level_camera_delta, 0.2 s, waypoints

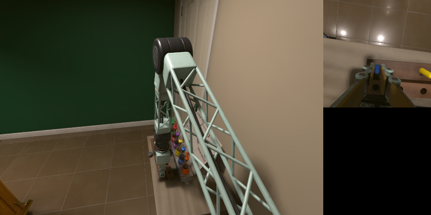R 2 924 658, 0 100 0, -16 0 99, 14. Base. Camera 967, 0 52 85, 100 0 0

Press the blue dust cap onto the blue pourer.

R500460500500500499486 B500500500
